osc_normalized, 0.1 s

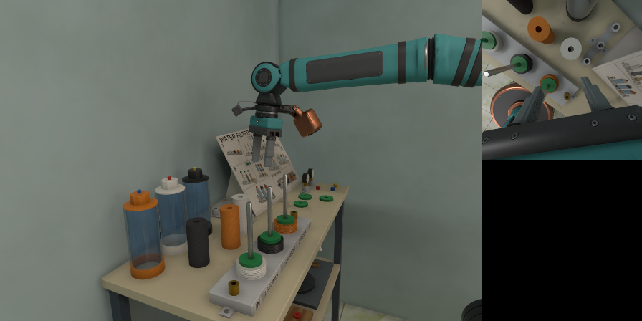R 631 144 221, 6 13 -99, 90 -44 0, 63. Camera 119 827 421, 64 -74 -23, -76 -65 -3

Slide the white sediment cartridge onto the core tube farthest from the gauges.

[0.062, 0.042, -0.109, -0.042, 0.018, 0.018, -0.15]
